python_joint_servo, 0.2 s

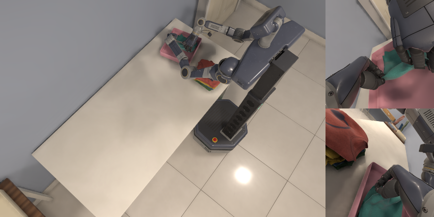R joints 11 45 -43 55 69 -80 -81, 519 -8 70, 3 8 -100, -19 98 7, 0, tips 14 39 124, 20 46 124, 4 51 126, -13 47 122, -28 49 110. L joints 9 52 -43 41 63 -52 -51, 657 41 70, 9 -6 -99, -55 83 -10, 0, tips 15 -36 125, 21 -50 126, 4 -49 127, -12 -47 122, -28 -49 109. Torso joints 631. Base. Camera -209 1057 1747, 28 -30 -91, -70 -72 2
right.servo_j([0.188, 0.785, -0.757, 0.959, 1.207, -1.405, -1.422])
right.gripper.move(0.000)
right.move_thumb(0.014, 0.039, 0.124)
right.move_index(0.020, 0.046, 0.124)
right.move_middle(0.004, 0.051, 0.126)
right.move_ring(-0.013, 0.047, 0.122)
right.move_little(-0.028, 0.049, 0.110)
left.servo_j([0.153, 0.910, -0.746, 0.714, 1.101, -0.913, -0.895])
left.gripper.move(0.000)
left.move_thumb(0.015, -0.036, 0.125)
left.move_index(0.021, -0.050, 0.126)
left.move_middle(0.004, -0.049, 0.127)
left.move_ring(-0.012, -0.047, 0.122)
left.move_little(-0.028, -0.049, 0.109)
torso.move(0.631)
base.move(0.000, 0.000, 0.000)

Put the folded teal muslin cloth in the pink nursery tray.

right.servo_j([0.163, 0.778, -0.764, 0.947, 1.194, -1.380, -1.419])
right.move_thumb(0.016, 0.054, 0.119)
right.move_index(0.020, 0.041, 0.122)
right.move_middle(0.004, 0.045, 0.123)
right.move_ring(-0.013, 0.048, 0.122)
left.servo_j([0.163, 0.905, -0.739, 0.691, 1.123, -0.926, -0.960])
left.move_thumb(0.016, -0.054, 0.119)
left.move_index(0.020, -0.040, 0.122)
left.move_middle(0.005, -0.043, 0.123)
